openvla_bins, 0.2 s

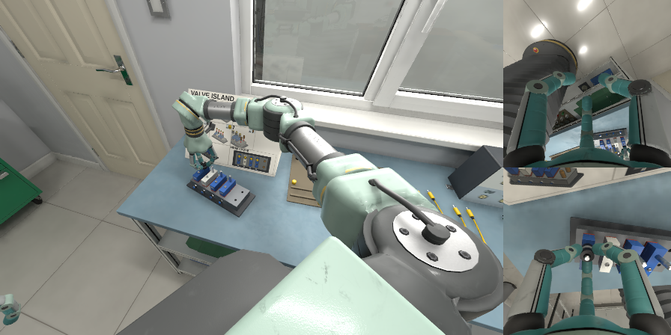R -186 -15 750, -1 67 74, 56 62 -55, 18, tips 0 -17 147, 15 8 147, -14 8 146. L -454 279 332, 0 70 71, -93 -27 26, 41, tips 0 28 146, 25 -14 147, -25 -15 147. Base. Head -38 46. Camera 1394, 0 -70 -72

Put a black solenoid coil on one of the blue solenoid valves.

128 128 129 128 128 128 34 128 122 130 133 132 130 124 132 130 128 128 128 128 128 128 75 128 128 128 128 128 128 128 128 128 128 128 128 128 128
